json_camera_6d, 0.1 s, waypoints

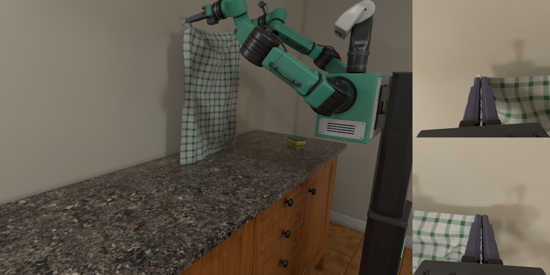R 162 -554 1336, -74 -3 67, 67 -18 72, 2. L -71 -490 1084, -80 -1 60, 59 -19 79, 2. Camera 405, 0 -97 -24
{"right": {"position": [0.162, -0.554, 1.336], "rotation": [-0.096, -0.983, -0.156, 0.665, -0.180, 0.724], "gripper": 0.002}, "left": {"position": [-0.071, -0.490, 1.084], "rotation": [-0.103, -0.981, -0.163, 0.587, -0.192, 0.786], "gripper": 0.002}}

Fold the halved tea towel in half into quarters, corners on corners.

{"right": {"position": [0.246, -0.443, 1.286], "rotation": [-0.361, -0.926, 0.110, 0.670, -0.175, 0.721], "gripper": 0.002}, "left": {"position": [0.012, -0.379, 1.034], "rotation": [-0.392, -0.917, 0.072, 0.583, -0.187, 0.790], "gripper": 0.003}}
